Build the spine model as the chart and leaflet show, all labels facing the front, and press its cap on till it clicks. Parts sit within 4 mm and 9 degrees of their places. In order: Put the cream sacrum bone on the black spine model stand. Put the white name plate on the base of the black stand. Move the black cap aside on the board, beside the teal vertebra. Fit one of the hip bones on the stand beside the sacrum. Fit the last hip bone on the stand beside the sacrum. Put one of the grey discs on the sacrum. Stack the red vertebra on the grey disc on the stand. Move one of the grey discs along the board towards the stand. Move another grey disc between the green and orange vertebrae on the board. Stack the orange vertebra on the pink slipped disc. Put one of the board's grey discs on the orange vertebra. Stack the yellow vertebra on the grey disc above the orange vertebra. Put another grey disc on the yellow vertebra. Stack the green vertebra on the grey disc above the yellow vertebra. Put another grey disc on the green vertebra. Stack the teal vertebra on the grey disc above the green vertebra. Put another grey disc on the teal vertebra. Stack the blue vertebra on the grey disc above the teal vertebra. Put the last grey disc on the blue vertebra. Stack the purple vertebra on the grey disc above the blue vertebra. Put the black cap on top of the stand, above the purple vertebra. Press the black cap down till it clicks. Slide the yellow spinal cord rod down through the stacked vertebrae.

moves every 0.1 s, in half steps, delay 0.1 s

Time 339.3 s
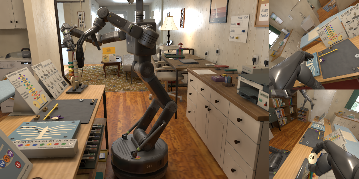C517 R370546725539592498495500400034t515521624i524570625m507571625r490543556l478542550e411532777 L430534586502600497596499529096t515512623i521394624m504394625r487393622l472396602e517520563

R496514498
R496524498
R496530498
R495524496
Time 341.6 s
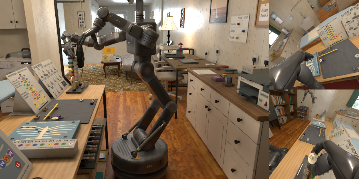C517 R370564725540592498495500400034t517521625i524570625m506570625r490543556l478542550e413540778 L430534586502600497596499529096t515512623i521394624m504394625r487393622l472396602e516520563

R494504495
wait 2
Rt498523494i498490498m500490497
Rt498514498i499501501m500487494r499500501
Rt497493502i497517503m499478478r499499502l500499501
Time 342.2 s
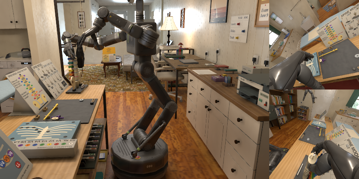C517 R370564725540592498495500400035t517521625i524570626m506570625r490543556l478542550e413540778 L430534586502600497596499529096t515512623i521394624m504394625r487393622l472396602e516520563

Rt498476500i495530500m499472458r500498505l501498503
Rt499471498i494528498m499477457r500498505l501497505
Rt501477497i495519496m500490470r500498507l501498507
Rt500487497i496509497m501498490
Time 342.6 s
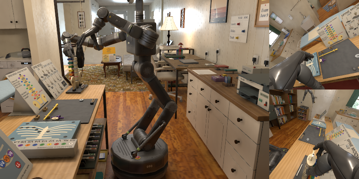C517 R369565725540592498495500400065t515493624i518601625m505545581r490541562l479539555e413540778 L430534586502600497596499529096t515512623i521394624m504394625r487393622l472396602e516520563

Rm501499494r500499504
Rr500500502l500500502
Rt500499500
Rm500500499
